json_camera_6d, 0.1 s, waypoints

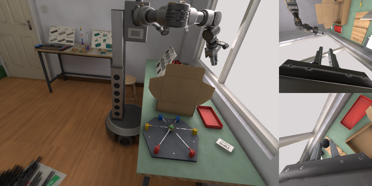R 494 -203 928, 42 68 60, -65 69 -33, 26. L 435 -589 1292, 6 79 -62, 28 58 77, 20. Base. Camera 1395, 7 -85 -52
{"right": {"position": [0.494, -0.203, 0.928], "rotation": [0.638, 0.256, -0.727, -0.648, 0.688, -0.326], "gripper": 0.026}, "left": {"position": [0.435, -0.589, 1.292], "rotation": [-0.958, 0.220, 0.186, 0.282, 0.578, 0.766], "gripper": 0.020}, "base": [0.000, 0.000, 0.000]}

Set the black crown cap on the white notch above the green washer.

{"right": {"position": [0.488, -0.181, 0.818], "rotation": [0.726, -0.030, -0.687, -0.462, 0.719, -0.519], "gripper": 0.000}, "left": {"position": [0.435, -0.589, 1.292], "rotation": [-0.955, 0.224, 0.192, 0.289, 0.575, 0.766], "gripper": 0.020}, "base": [0.000, 0.000, 0.000]}
